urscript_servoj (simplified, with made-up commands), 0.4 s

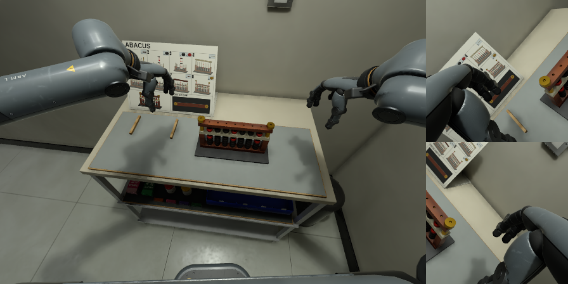R joints 54 114 -61 138 74 -42 47, 503 -315 274, 1 0 -100, 99 14 1, 70, tips 17 4 124, 27 89 125, 6 90 125, -13 40 67. L joints 64 76 -59 124 67 -59 43, 576 142 274, 1 0 -100, -90 43 -1, 70, tips 17 -4 123, 27 -90 125, 6 -90 125, -13 -40 66. Torso joints 687. Camera 125 -2 635, 62 -2 -79, -3 -100 0
right: servoj([0.9496, 1.9918, -1.0585, 2.4051, 1.2888, -0.7302, 0.8174])
right: rq_move(70)
right: set_thumb([0.017, 0.004, 0.124])
right: set_index([0.027, 0.089, 0.125])
right: set_middle([0.006, 0.090, 0.125])
right: set_ring([-0.013, 0.040, 0.067])
left: servoj([1.1110, 1.3244, -1.0375, 2.1603, 1.1643, -1.0357, 0.7517])
left: rq_move(70)
left: set_thumb([0.017, -0.004, 0.123])
left: set_index([0.027, -0.090, 0.125])
left: set_middle([0.006, -0.090, 0.125])
left: set_ring([-0.013, -0.040, 0.066])
set_torso([0.687])

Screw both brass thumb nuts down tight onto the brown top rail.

halt
